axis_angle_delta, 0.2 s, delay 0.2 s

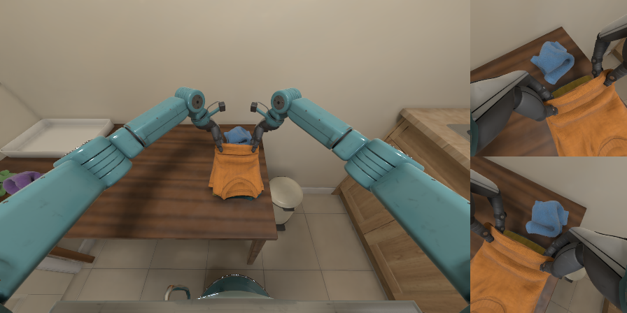R 587 -72 905, -47 35 -81, 87 0 -50, 3, tips 13 37 124, 21 53 125, 5 57 125. L 588 55 906, -47 -34 -81, -86 0 50, 2, tips 14 -36 125, 22 -51 125, 9 -54 126. Base. Head 0 49. Camera 149 0 1353, 66 0 -75, 0 -100 0

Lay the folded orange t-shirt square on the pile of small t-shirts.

right position: 1.0 0.0 -2.0; rotation: 0.20 -0.96 0.21 0.2; gripper: 0.0; thumb: 0.7 3.7 -2.0; index: -0.2 -2.5 -1.3; middle: 0.0 -1.2 -0.6
left position: 1.0 0.0 -2.1; rotation: -0.42 -0.86 -0.30 0.2; gripper: 0.0; thumb: 0.6 -3.8 -2.0; index: -0.3 2.4 -1.4; middle: -0.4 1.4 -0.8
base: 0.0 0.0 0.0
head: 0.1 0.0
